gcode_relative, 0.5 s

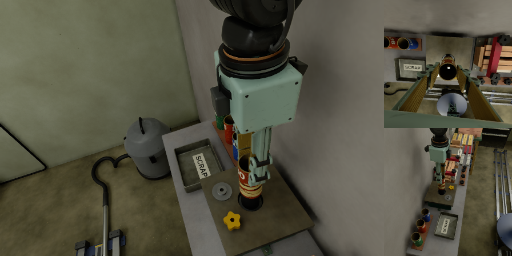R 866 147 259, 0 -1 -100, -5 -100 1, 51. Base. Camera 743 -105 659, 6 71 -70, 95 -24 -17

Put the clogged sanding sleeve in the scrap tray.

G91 G1 X0.1 Y1.6 Z38.3 A0.1 B0.0 C0.5 S47.5
